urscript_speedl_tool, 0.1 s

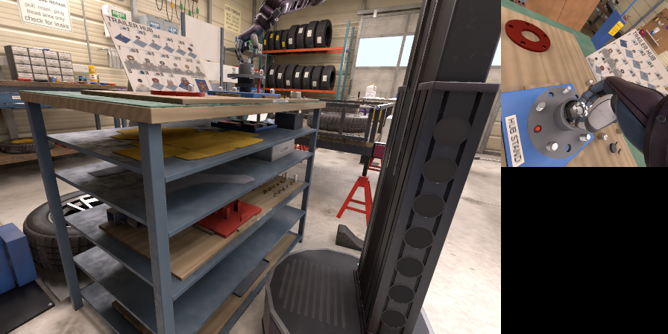R -19 -112 929, 2 100 0, -100 2 -5, 21, tips 12 21 104, 19 56 105, 5 55 105, -8 36 48, -18 35 44. Base. Camera 891, 2 30 95, 100 -5 0

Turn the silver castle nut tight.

speedl(in_tool([0.001, 0.000, -0.005, -0.01, 0.00, 1.05]), a=5)
rq_move(231)
set_thumb([-0.021, -0.045, 0.010])
set_index([-0.004, 0.021, 0.006])
set_middle([0.000, 0.021, 0.006])
set_ring([0.000, 0.000, 0.000])
set_little([0.000, 0.000, 0.000])
set_base([0.000, 0.000, 0.00])
